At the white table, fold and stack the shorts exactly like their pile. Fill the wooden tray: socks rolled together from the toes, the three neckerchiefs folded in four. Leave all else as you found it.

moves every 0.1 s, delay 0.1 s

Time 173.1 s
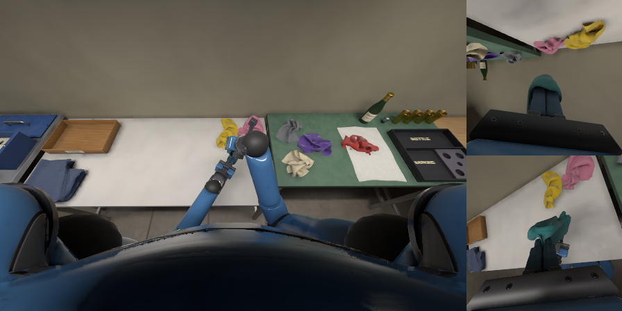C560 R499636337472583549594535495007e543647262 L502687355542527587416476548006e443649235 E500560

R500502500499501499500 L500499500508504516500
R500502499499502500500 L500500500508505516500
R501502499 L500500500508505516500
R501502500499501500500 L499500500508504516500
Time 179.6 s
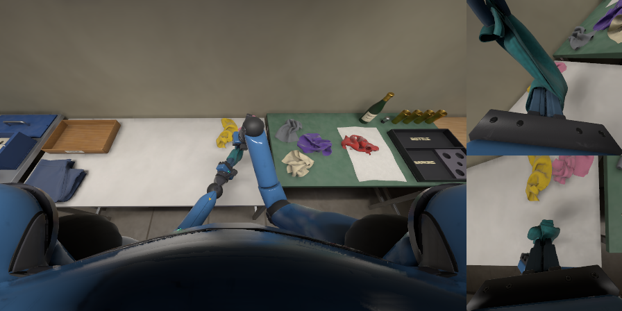C560 R507658353482594529598516508007e543644272 L502687355539518590549579463006e443649236 E500560

R500501500 L500500499504502510500
R500500500500500500500
hold
hold
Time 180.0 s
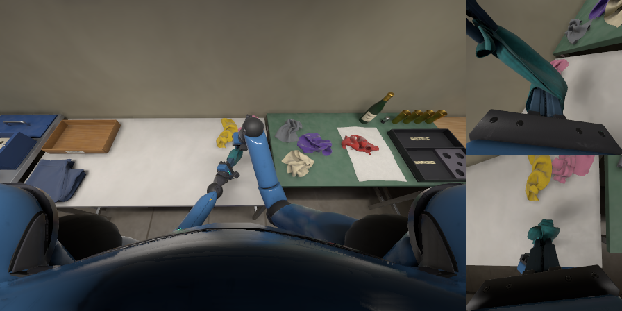C560 R507659353482594529598516508007e543644272 L502687355539518590538586466006e443649236 E500560

R500500500499502500500 L500500499503502506500
R500501499498503500500 L501500499506503513500
R500502498498503500500 L501501499507503515500
R500502498498503500500 L500501499507503515500
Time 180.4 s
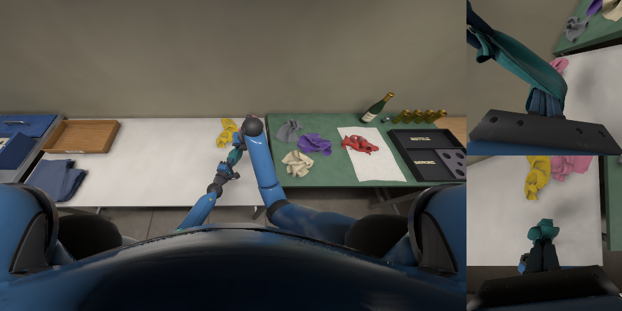C560 R507660352483595527599516505007e543644272 L502687355539518590526592471006e443649236 E500560

R500502498498504500500 L500500499507504516500
R499501498498504500500 L500500499507504516500
R499501498498503500500 L500500499507503515500
R500502498498503500500 L500501499507503515500
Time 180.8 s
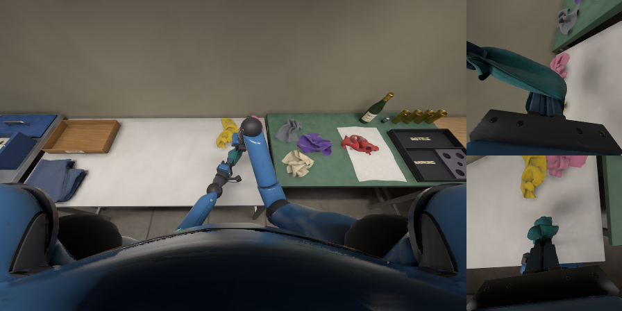C560 R507661352484596524599517499007e542644273 L502687355540517590503598480006e443649236 E500560

R500502498498503500500 L501501499507504515500
R499502499498504499500 L500500499507504515500
R496502500498504499500 L500500499507503515500
R492502502498503500500 L500500499507503515500
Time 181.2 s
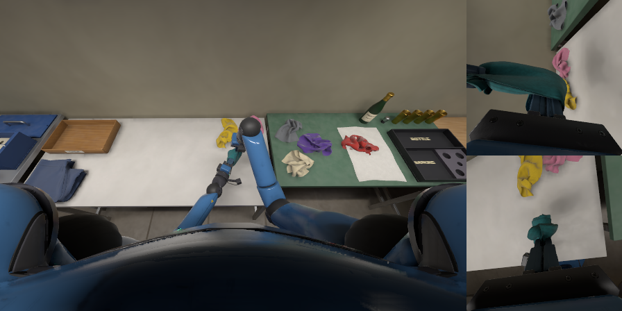C560 R506662351486597522599516493007e541643273 L502687355540517590480598491006e443649236 E500560

R490503503498503500500 L500500499507503516500
R490503502498503500500 L500500500507503516500
R491504502498503500500 L501501500507503515500
R492504502499504500500 L501501499507504515500
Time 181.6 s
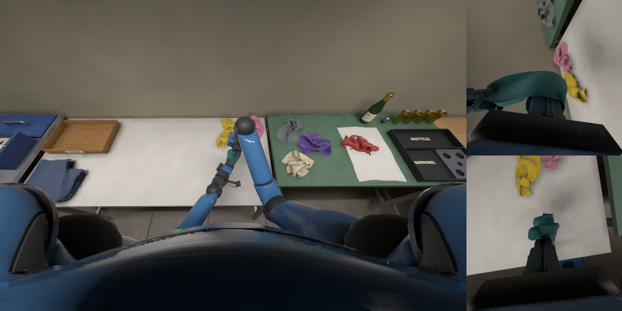C560 R503664352487597520598515489007e540642275 L502687355540516590460592501006e443649236 E500560

R493504501498504500500 L500500499507504515500
R493504501498503500500 L500500499508503515500
R493505502498503501500 L500501499508503516500
R493505502498503501500 L500501499507503516500
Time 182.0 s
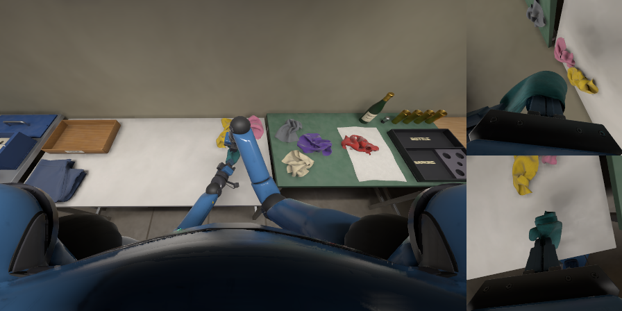C560 R499667353488598517597515483007e538641277 L502687355541515590439578515006e443649236 E500560

R494505502498503500500 L500501499507503515500
R494505501499503500500 L501501499506503514500
R494504501499504500500 L501501499504502509500
R494503502498504500500
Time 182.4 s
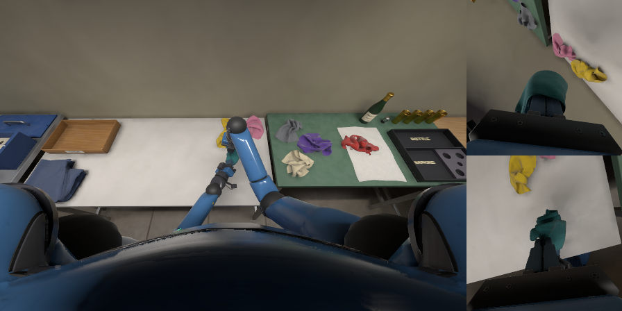C560 R497670353489598514596514477007e536640278 L502687355542515590425562524006e443649236 E500560

R494502502498503500500
R494502502498502500500
R494503502499502500500
R494503501499502499500
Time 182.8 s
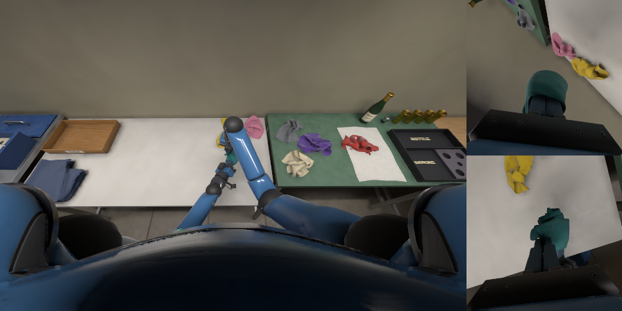C560 R494672354491599511595512472008e535639280 L502687355542515590424561525006e443649236 E500560

R495503501499503499500
R495503501499503499500
R495504501498502500500
R495504501498502500500
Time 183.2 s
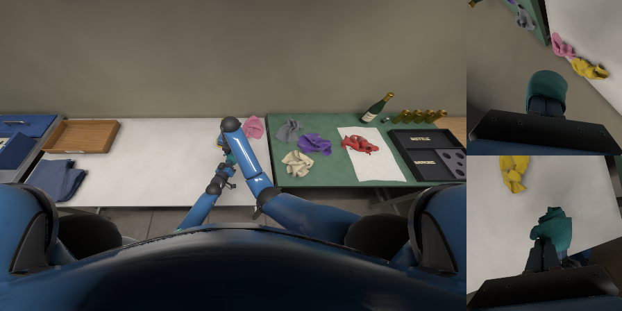C560 R493674354494599509594509468008e533638282 L502687355542515590425561525006e443649236 E500560

R495504501499503500500
R495503501499503499500
R495503500499502499500
R495504500499502500500
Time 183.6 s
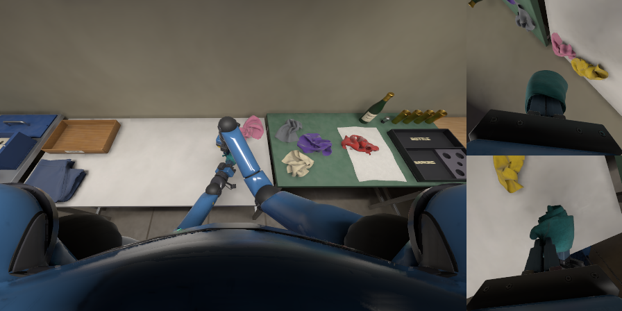C560 R492676354496600506593506464008e532637283 L502687355542515590425561525006e443649236 E500560

R496505500499503500500
R496504500499503500500
R497504500498502500500
R497505500498502500500
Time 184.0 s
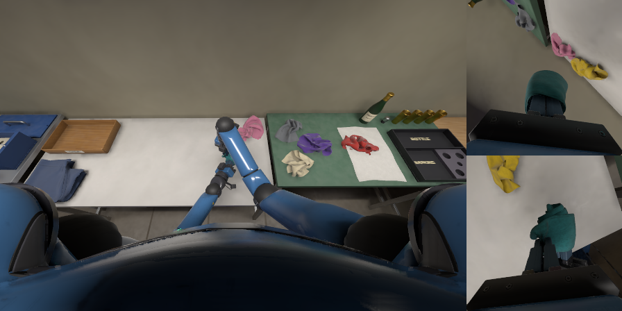C560 R491678354498600504592503460008e531636285 L502687355541515590424561524006e443649236 E500560

R497505500499502500500
R497505500499502500500
R497504499499503500500
R497504499499503500500
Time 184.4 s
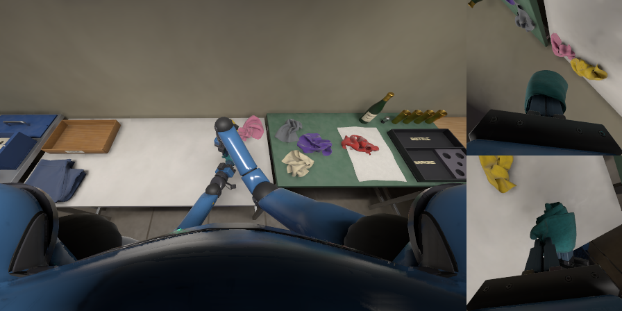C560 R491680354500600500590500457008e530635286 L502687355541516590425561524006e443649236 E500560

R497504499 L502497500501501501500
hold
hold
hold
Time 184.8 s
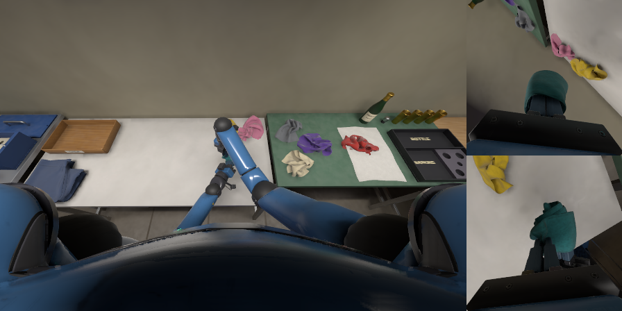C560 R491681354501600499589498455008e529635286 L502688355542516589424561525006e443649236 E500560

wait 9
R498503500
R499504500
R500505500
R500505500500500501504
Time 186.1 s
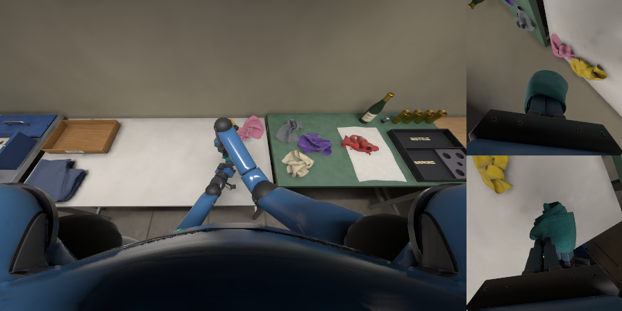C560 R491681354501600500589499455008e530635286 L502688355542516589424561525006e443649236 E500560

R499505500
R497504501501500502510 L501496501
R495504502
R494504502500499501515
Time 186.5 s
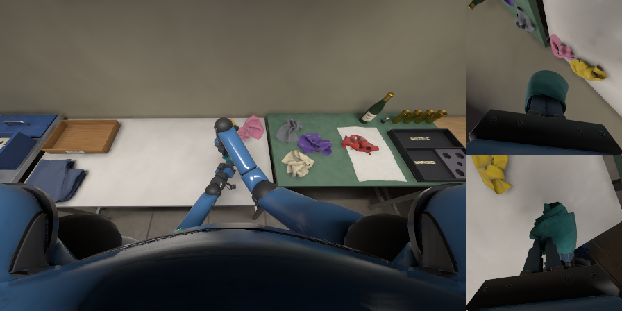C560 R490682355500600500589500455018e529635286 L502688355542516589424560525006e443649236 E500560

R495504501
R496504501500500500509
R497504500
R499504499
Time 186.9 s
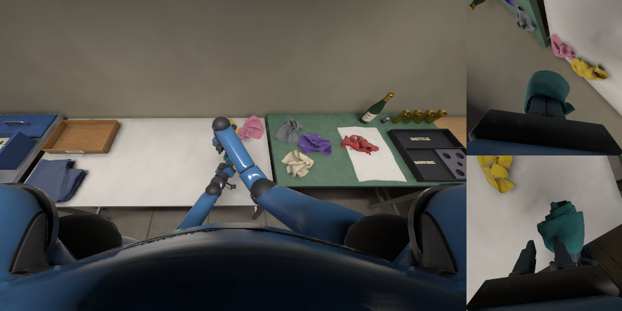C560 R488682356501600500590499456036e528633288 L502687355542516589424561525006e443649236 E500560

hold
R500503498
R500498498
R500493498
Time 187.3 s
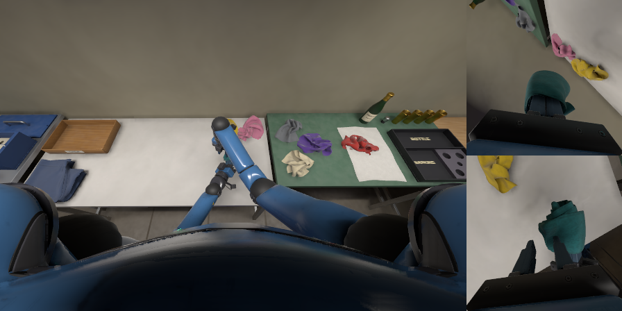C560 R488681356501600500590499456036e528633288 L502687355542515589424561525006e443649236 E500560

R500486499
R500480499
R500481500
R500486500500500500510
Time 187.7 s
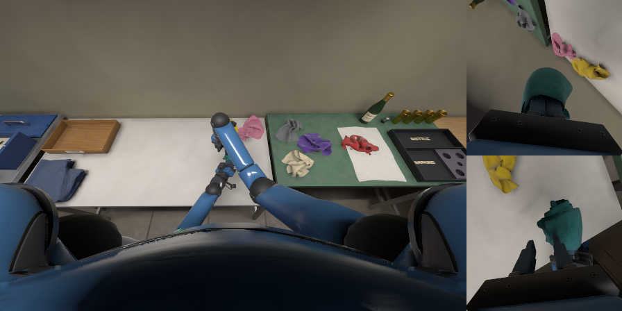C560 R487674356500600500590500456036e527632289 L502687355542515589424560525006e443649236 E500560

R503493501501500500500
R507498502503500499520
R513501503503500498500
R518501505503500498526
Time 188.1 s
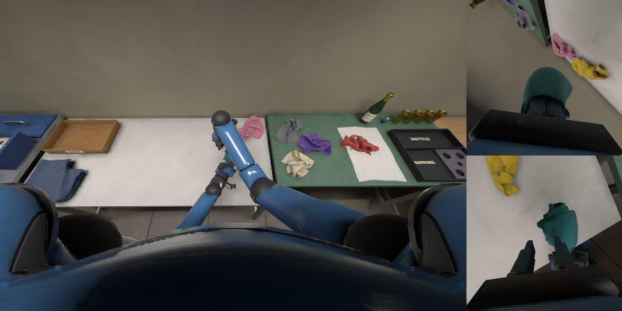C560 R491672357502600503590500456054e528633288 L502687355542515589424560525006e443649236 E500560

R521502505503500498500
R523502505503500498509
R522501506504500499500
R519501505504500499510
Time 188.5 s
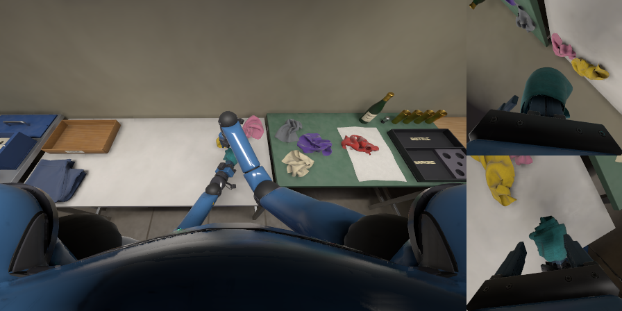C560 R500673359504600508590500456075e533636286 L502687355542515589424560525006e443649236 E500560

R515501503503500498500
R509500502503500498500
R504500501
hold
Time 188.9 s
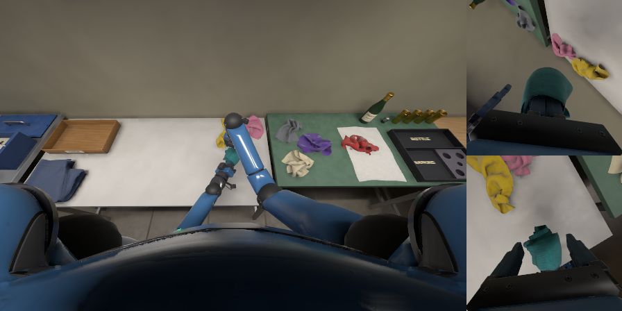C560 R504674360506599512590500456085e534637284 L502687355542515589424560525006e443649236 E500560

hold
R500502500496500502503
R500504501492499504506
R500506502491499504500
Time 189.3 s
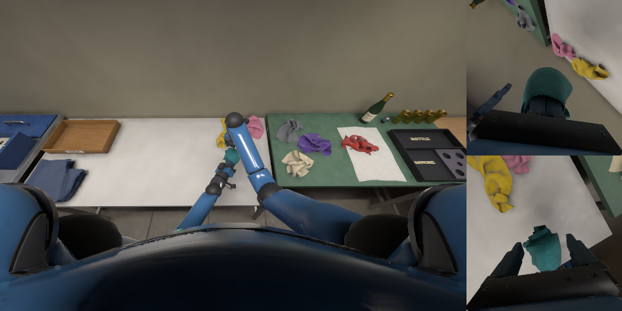C560 R504674361503600506590500456085e535636287 L502687355542515589424560525006e443649236 E500560

R499508502490499504508
R499510501490499505500
R498511501491499505500
R499513500495500503500
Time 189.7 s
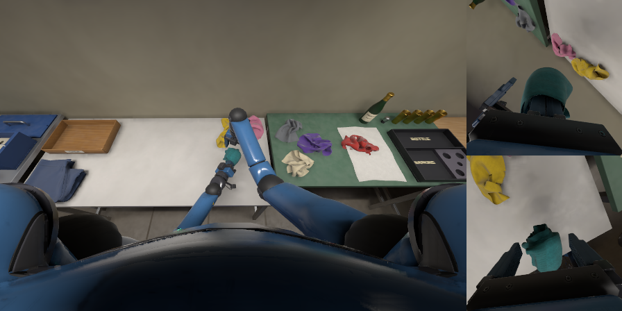C560 R504679361496600492591500457093e535632292 L502687355542515589424560525006e443649236 E500560

R499514499
R499517497500500500500
R498519496
R498519497
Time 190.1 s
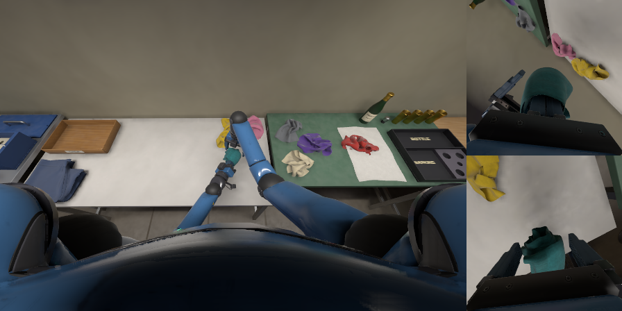C560 R503686360496599490590500457093e535633292 L502687355542515589424560525006e443649236 E500560

R499517497
R500513497
R500509498
hold
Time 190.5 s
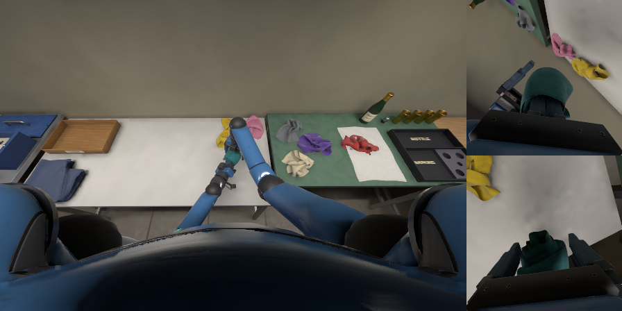C560 R503692359496599490590500457093e535634291 L502687355542515589424560525006e443649236 E500560

R500501499
hold
R500500500
R500500500500500500497
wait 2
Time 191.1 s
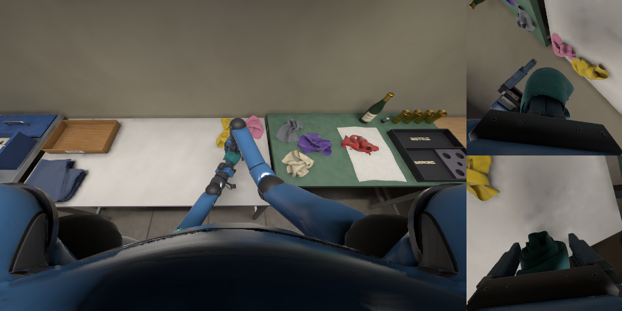C560 R503693359496599490590500457093e535634291 L502687355542515589424560525006e443649236 E500560

hold
hold
R500499500500500500497
hold
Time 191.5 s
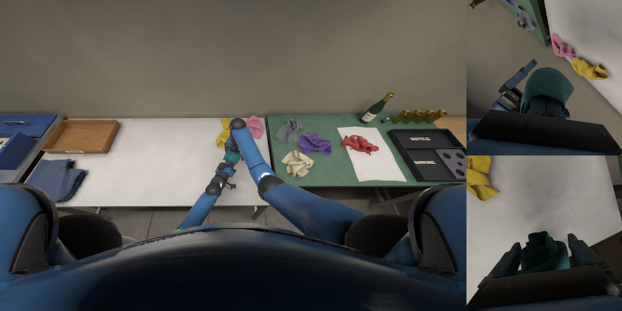C560 R503693359496599490590500457087e535634291 L502687355542515589424560525006e443649236 E500560

R500500500500500500497
R500500500
R500500500500500500497
hold
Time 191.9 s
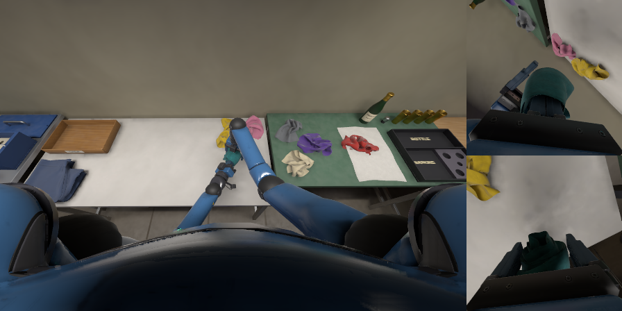C560 R503693359496599490590500457081e535634291 L502687355542515589424560525006e443649236 E500560

R500499500500500500497
hold
R500500500500500500497
R500500499
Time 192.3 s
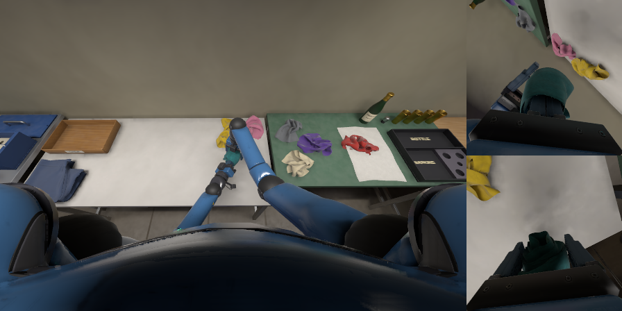C560 R503693359496599490590500457075e535633291 L502687355542515589424560525006e443649236 E500560

R500500499500500500497
hold
R500500500500500500497
hold
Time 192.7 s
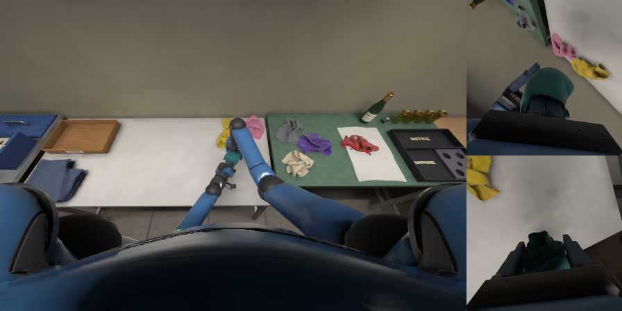C560 R503693359496599490590500457069e535634291 L502687355542515589424560525006e443649236 E500560

R500499500500500500497
hold
hold
R500500500500500500497
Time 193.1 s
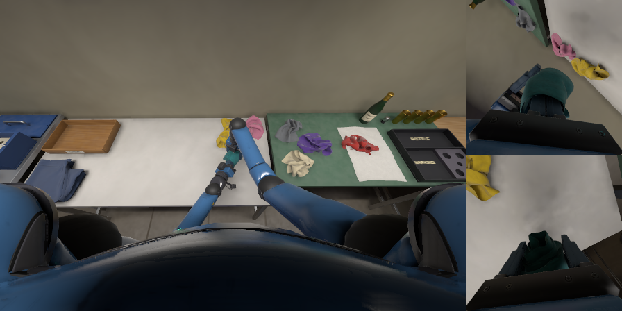C560 R503693359496599490590500457067e535634291 L502687355542515589424560525006e443649236 E500560

hold
R500499500500500500497
hold
R500500500500500500497
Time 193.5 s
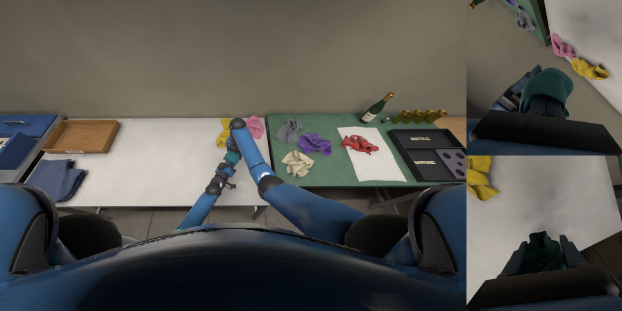C560 R503693359496599490590500457061e535633291 L502687355542515589424560525006e443649236 E500560

hold
R500500500500500500497
hold
R500499499500500500497
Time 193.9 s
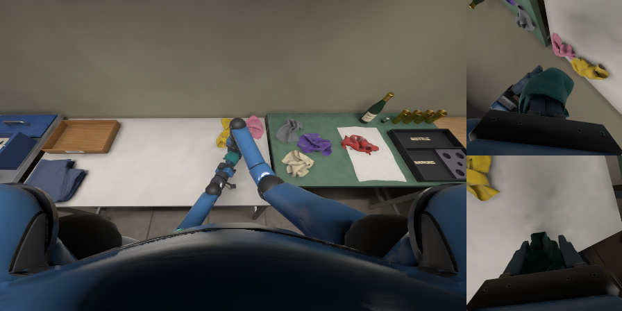C560 R503693359496599490590500457056e535633291 L502687355542515589424560525006e443649236 E500560

hold
hold
R500500500500500500497
hold
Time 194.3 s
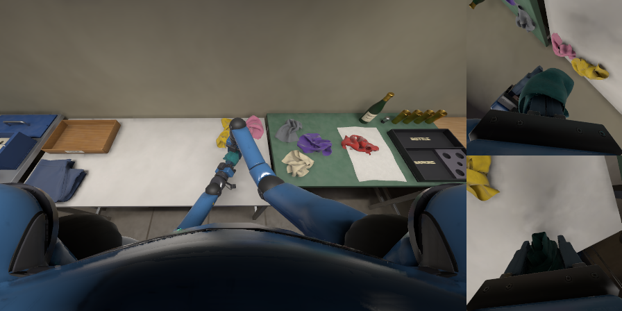C560 R503693359496599490591500458052e535634291 L502687355542515589424560525006e443649236 E500560

R499500500500500500497
hold
R500499500500500500497
hold
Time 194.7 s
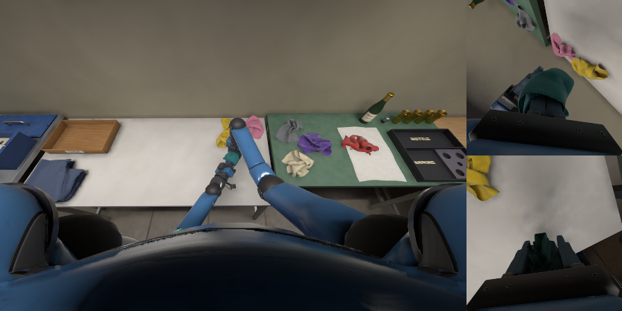C560 R503693359496599490591499458049e535633291 L502687355542515589424560525006e443649236 E500560

hold
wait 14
L500500499499500499500
L500499497
R499500499500500501497 L499499496500500499500
